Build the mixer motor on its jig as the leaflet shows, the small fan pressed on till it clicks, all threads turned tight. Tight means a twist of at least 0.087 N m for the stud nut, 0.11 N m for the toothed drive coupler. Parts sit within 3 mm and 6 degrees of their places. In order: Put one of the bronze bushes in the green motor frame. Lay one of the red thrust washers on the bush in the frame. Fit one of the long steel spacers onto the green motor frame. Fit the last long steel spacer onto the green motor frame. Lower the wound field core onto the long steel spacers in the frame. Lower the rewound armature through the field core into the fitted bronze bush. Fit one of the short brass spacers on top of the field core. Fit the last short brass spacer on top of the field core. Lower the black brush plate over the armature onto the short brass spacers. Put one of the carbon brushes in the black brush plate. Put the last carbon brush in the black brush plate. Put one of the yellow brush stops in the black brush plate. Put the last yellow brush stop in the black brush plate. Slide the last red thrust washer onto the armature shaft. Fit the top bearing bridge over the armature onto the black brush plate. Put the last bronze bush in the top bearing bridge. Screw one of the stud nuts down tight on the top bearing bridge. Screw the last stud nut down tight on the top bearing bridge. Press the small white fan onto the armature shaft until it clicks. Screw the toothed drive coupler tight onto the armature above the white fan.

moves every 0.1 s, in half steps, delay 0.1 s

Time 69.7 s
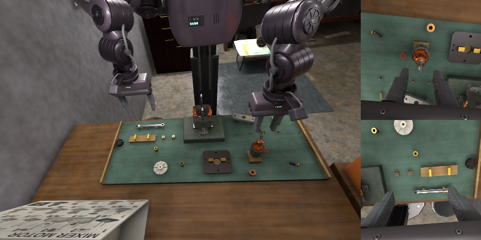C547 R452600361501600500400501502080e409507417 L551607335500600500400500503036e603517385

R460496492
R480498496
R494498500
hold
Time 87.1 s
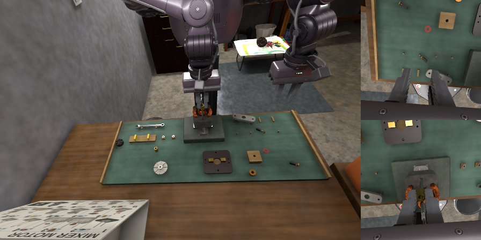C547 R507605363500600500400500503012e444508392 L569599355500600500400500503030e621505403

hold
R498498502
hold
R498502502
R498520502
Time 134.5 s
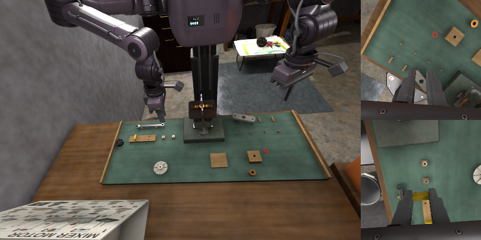C547 R473618370500600499495499400023e413523404 L569599355500600500412500453016e622507403

R592450517e570448465
R588454515e568460469
R578460513e566468475
R554482509e550474485
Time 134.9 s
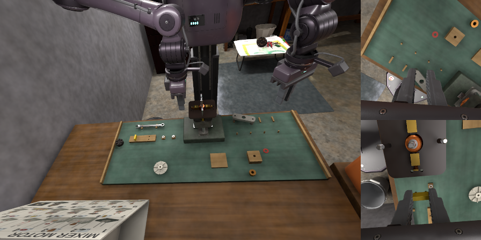C547 R491609372499600499496499400023e424515398 L569599355500600500412500453016e622507403

R528502506e532488490
R510506504e514498494
hold
hold
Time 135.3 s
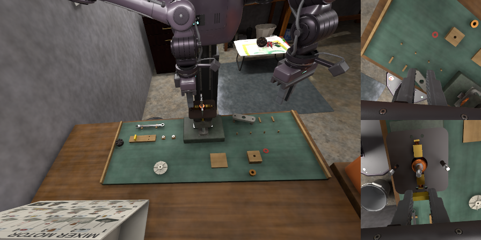C547 R497609373500600500496500400023e432511395 L569599355500600500412500453016e622507403

hold
hold
hold
R496508500502500500500
R494514500
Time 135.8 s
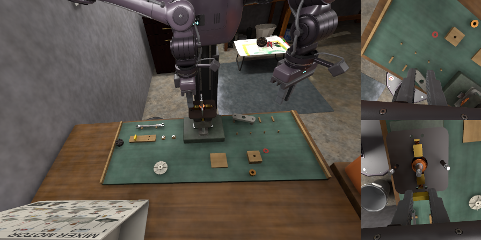C547 R497609373500600500496500400023e432511396 L569599355500600500412500453016e622507403

R496516500
R498514502
R502508502
R504502502
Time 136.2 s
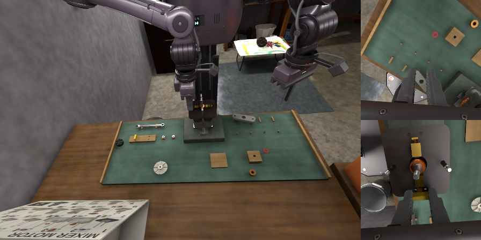C547 R497612372500600501496500400023e432513394 L569599355500600500412500453016e622507403

R502504502
R498508504
hold
hold
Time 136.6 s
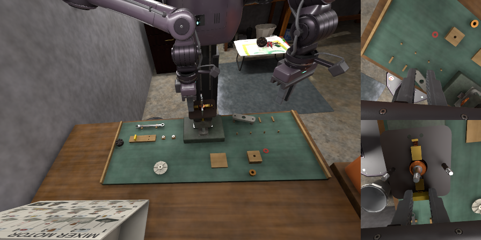C547 R497614373500600500496500400023e433514394 L569599355500600500412500453016e622507403

hold
hold
hold
hold
hold
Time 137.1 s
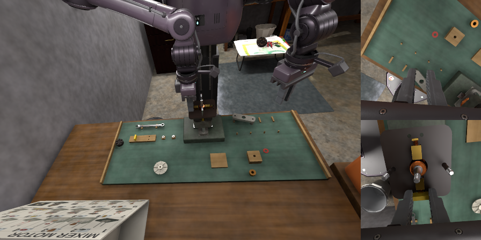C547 R497614373500600500496500400023e433514394 L569599355500600500412500453016e622507403

R498500502
hold
hold
R498498500
R500498500
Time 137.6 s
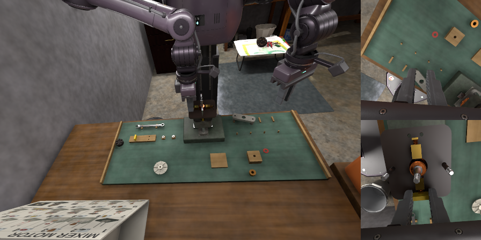C547 R497614373500600500496500400023e433514394 L569599355500600500412500453016e622507403

hold
hold
R500498504
hold
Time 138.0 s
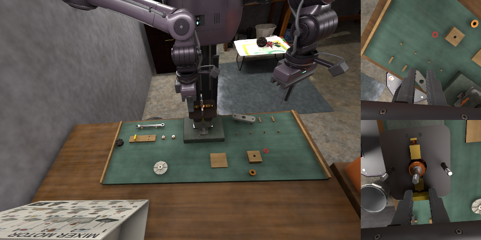C547 R497614372500600500496500400023e433514394 L569599355500600500412500453016e622507403

R498500504
R498500504
hold
R498498502
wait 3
